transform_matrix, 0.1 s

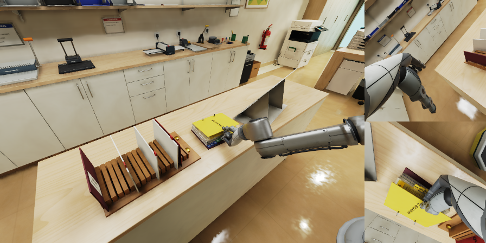R 658 -371 71, 95 23 -20, -20 -4 -98, 0, tips 18 45 133, 18 56 135, 7 49 68, -11 47 61. L 429 499 378, 0 0 -100, -100 -1 0, 104, tips 9 10 133, 25 -112 135, 6 -113 135, -11 -113 131. Base. Head -14 38. Camera 138 -20 586, 76 -19 -62, -24 -97 0
right matrix: 0.236 -0.197 0.952 0.658 -0.972 -0.043 0.232 -0.371 -0.005 -0.980 -0.201 0.071; gripper: 0.000; thumb: 0.018 0.045 0.133; index: 0.018 0.056 0.135; middle: 0.007 0.049 0.068; ring: -0.011 0.047 0.061
left matrix: 0.005 -1.000 -0.003 0.429 -1.000 -0.005 -0.002 0.499 0.002 0.003 -1.000 0.378; gripper: 0.104; thumb: 0.009 0.010 0.133; index: 0.025 -0.112 0.135; middle: 0.006 -0.113 0.135; ring: -0.011 -0.113 0.131
base: 0.000 0.000 0.000
head: -0.243 0.662

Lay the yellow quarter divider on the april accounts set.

right matrix: 0.249 -0.251 0.936 0.659 -0.969 -0.064 0.240 -0.371 0.000 -0.966 -0.259 0.071; thumb: 0.018 0.045 0.132; middle: 0.007 0.048 0.068
